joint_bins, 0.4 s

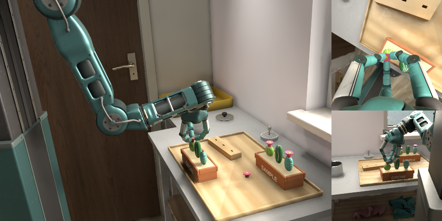R joints -11 9 96 59 -99 101, 391 204 109, -7 31 -95, 22 -92 -31, 12, tips 0 -11 150, 14 8 151, -14 8 152. Torso joints 752. Base. Camera 374 -842 595, -6 94 -34, 100 3 -9

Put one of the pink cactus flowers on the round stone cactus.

128 128 127 128 128 127 19 128 126 129 136 132 132 121 132 132 128 128 128 128
